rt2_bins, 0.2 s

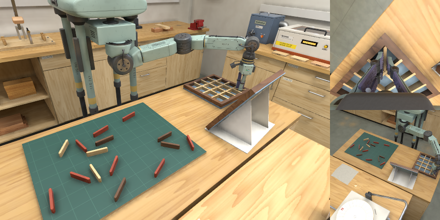R 605 562 45, 0 0 -100, 73 -68 0, 7. Base. Camera 1146 -441 548, -65 53 -55, 61 79 4

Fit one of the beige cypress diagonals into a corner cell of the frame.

0 128 128 128 128 128 128 254 128 128 128
